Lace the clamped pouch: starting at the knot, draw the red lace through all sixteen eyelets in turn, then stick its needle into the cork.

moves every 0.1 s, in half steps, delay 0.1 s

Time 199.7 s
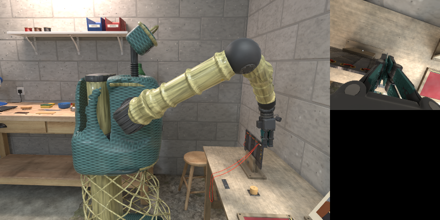C512 R638603511513599499494500400003e562492428

R522502500499500476500
R537502498497504470500
R554496483493530468500e499466547
R565490468491560467500e504460576
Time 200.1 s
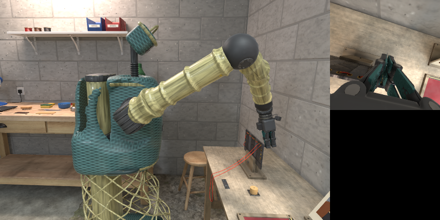C512 R644603510531595496489499401003e561487433

R565490460487580469500e513464605
R557494457485592474500e524480622
R543498457483600479500e533500622
R528500457482604486500e541524611
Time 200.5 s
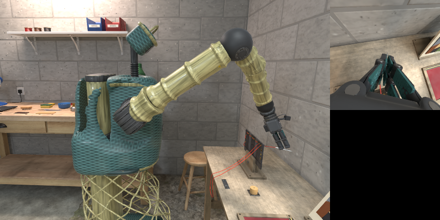C512 R657601501538585465433499426003e565483456

R516502465485604492500e543542597
R504504476489604496500e545556578
R492504488491604500500e543564561
R480506501494606501500e542570544
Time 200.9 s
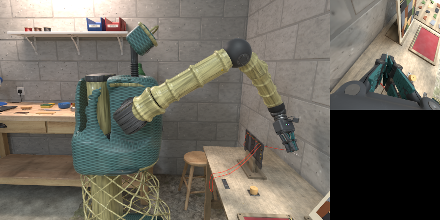C512 R660602494503580440400500496003e575494473

R475508512496606502500e537570526
R472508520498606501500e531564509
R470508530500606500500e527556491
R470510539502606499500e519542475
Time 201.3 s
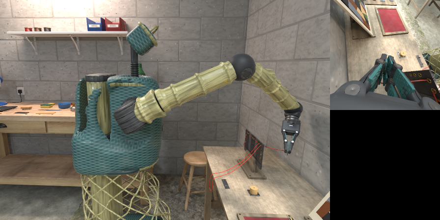C512 R654603497459579455427501568003e581507475

R471512541502602499500e508524463
R473512540502594499500e500508453
R472508534504574498500
R468502522504546498500
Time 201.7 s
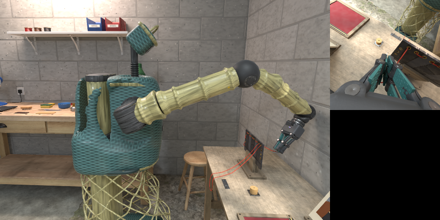C512 R649606506441581493490501599003e581508467

R473498513503524501500
R487498506
hold
hold
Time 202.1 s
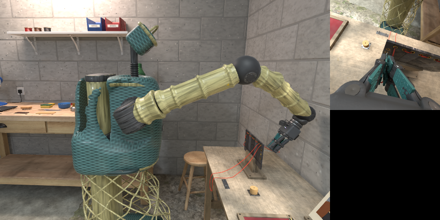C512 R644606508441581503506500600003e580506464

hold
hold
R498500501
hold
R498498501
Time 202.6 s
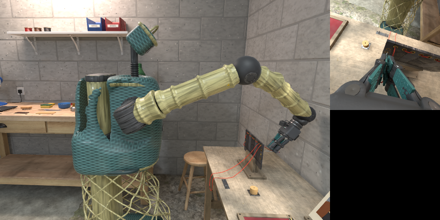C512 R644606508441581504506500600003e580506464

R494496501
R490496503
R489498501499500503500
R489500501500500504500
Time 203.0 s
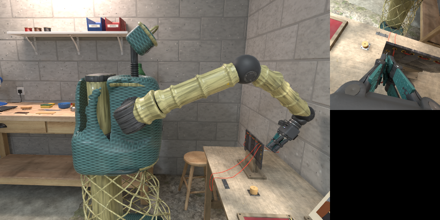C512 R643606508440580503506500600003e579505463

R489502501500500509500
R489504501501500515500
R489506501501500520500
R489506501502500521500
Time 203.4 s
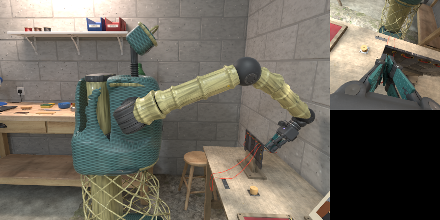C512 R640607508433574504506500600003e581509464

R489504501502500526500
R489504501502500526500
R494502501502500517500
R496500502
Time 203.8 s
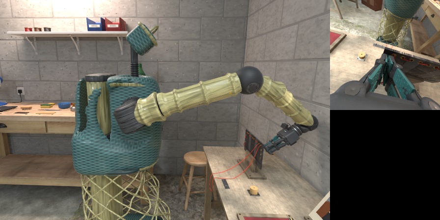C512 R638608508421562505506500600003e584517466

hold
hold
hold
hold
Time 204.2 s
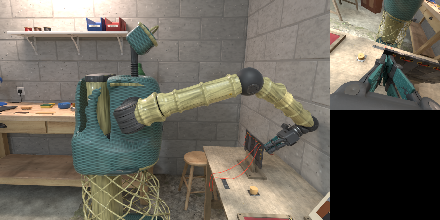C512 R638608508421561505506500600003e584517466

R500500500500500500512
hold
hold
hold
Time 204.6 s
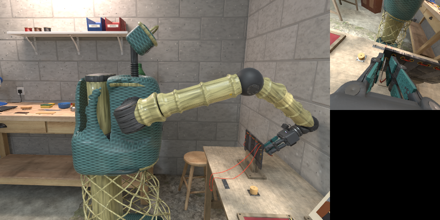C512 R638608508421561505506500600018e584517466

R503498501498500496500
R512496501498500492500
R524500499498500483500
R537512498499500470500
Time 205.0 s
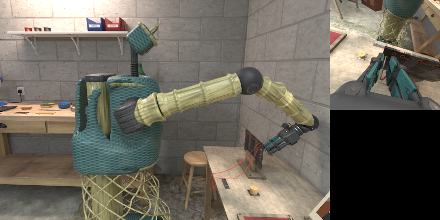C512 R641608508426567504506500600018e584516467

R541524498498500463500e490474494
R538530499498500463500e489476492
R526532498499500470500e490478494
R507530501498500483500e493486495
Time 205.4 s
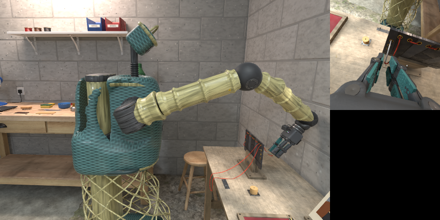C512 R649614508444583503506500600018e582511466

R496520502500500491500
R496512500
hold
hold
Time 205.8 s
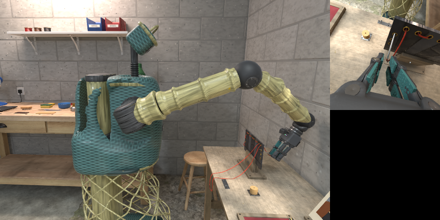C512 R649617507447585503506500600018e582510465

hold
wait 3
R502500504500498500500
R503500505501496502500
hold
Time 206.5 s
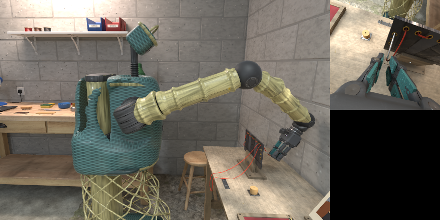C512 R649617508447585502504500600018e582511465

hold
hold
R500498500500500500482
hold
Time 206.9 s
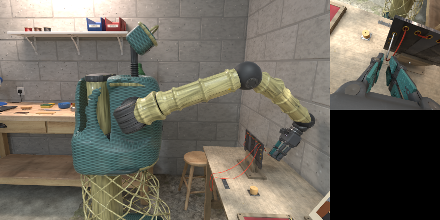C512 R649617508447585502504500600013e582511466

hold
hold
R498494501498500492500
R498484501498500479500
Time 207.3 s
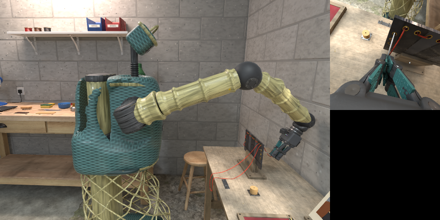C512 R649617508449586502504500600003e582509465

R491474500499500470500
R480470501499502465500
R472472502499502465500
R467476501499502470500
